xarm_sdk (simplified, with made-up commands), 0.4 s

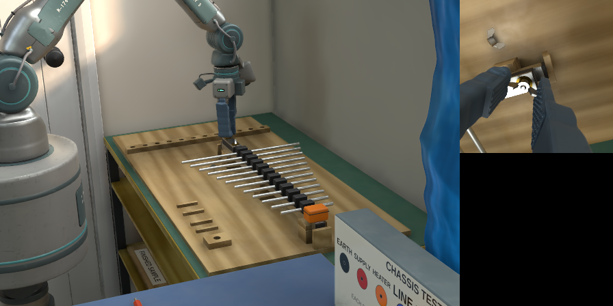R 567 134 95, 0 0 -100, 45 89 0, 30. Base. Camera 177 -1748 707, 19 92 -33, 97 -22 -5
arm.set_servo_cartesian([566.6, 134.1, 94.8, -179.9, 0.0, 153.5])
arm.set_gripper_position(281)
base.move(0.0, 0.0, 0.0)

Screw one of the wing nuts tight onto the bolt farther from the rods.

arm.set_servo_cartesian([574.3, 124.1, 94.5, -180.3, 0.3, 101.4])
arm.set_gripper_position(197)
base.move(0.1, 0.1, 0.0)
